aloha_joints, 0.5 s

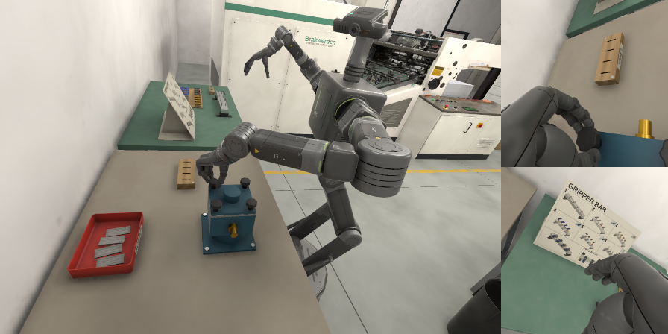R joints 128 91 -90 125 -90 91 -146, 332 -385 365, 0 0 -100, 100 0 0, 96, tips 15 -12 123, 21 106 124, 4 106 125, -13 107 122, -28 104 102. L joints 112 77 -118 107 102 -46 -18, 442 339 181, 1 1 -100, -76 65 0, 24, tips 15 -27 124, 24 -66 125, 6 -66 125, -11 -43 56, -22 -42 51. Torso joints 391. Base. Camera 373 945 641, -5 -84 -54, -99 -2 13
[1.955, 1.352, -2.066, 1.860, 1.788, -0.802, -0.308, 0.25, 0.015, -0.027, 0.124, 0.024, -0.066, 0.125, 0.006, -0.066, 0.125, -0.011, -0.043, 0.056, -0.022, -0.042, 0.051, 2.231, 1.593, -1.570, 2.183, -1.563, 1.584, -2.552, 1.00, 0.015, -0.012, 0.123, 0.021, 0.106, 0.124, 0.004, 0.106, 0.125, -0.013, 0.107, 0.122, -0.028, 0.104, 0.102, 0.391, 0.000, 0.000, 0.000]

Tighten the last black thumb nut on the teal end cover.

[1.781, 1.114, -1.924, 1.423, 2.340, -1.316, -1.476, 0.10, 0.016, -0.047, 0.118, 0.022, -0.054, 0.122, 0.006, -0.057, 0.122, -0.011, -0.044, 0.055, -0.022, -0.042, 0.051, 2.233, 1.590, -1.568, 2.180, -1.560, 1.588, -2.552, 1.00, 0.015, -0.012, 0.123, 0.021, 0.106, 0.124, 0.004, 0.106, 0.125, -0.013, 0.107, 0.122, -0.028, 0.104, 0.102, 0.389, 0.000, 0.000, 0.000]
